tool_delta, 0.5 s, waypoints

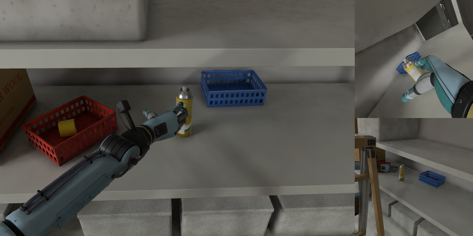R -35 464 686, -6 25 97, 98 -15 10, 95, tips 15 -8 124, 21 102 126, 4 102 125, -13 103 122, -28 101 104. Camera 617, 1 59 81, 100 -1 0

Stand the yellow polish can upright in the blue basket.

R483560483489507518501t500499500i500500500m500500500r500499500l500501500
